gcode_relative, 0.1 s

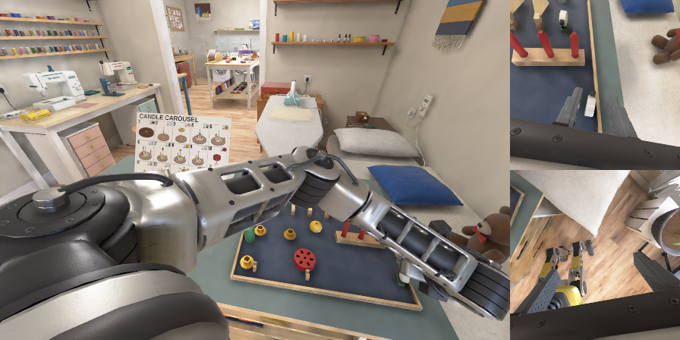R 300 -320 454, 0 0 -100, 0 -100 0, 110. L 562 31 80, 60 29 -75, 44 -90 0, 38. Base. Head 50 34. Camera 97 68 537, 53 63 -56, 77 -64 0

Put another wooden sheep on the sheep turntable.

T2 G91 G1 X-0.1 Y-0.1 Z-1.2
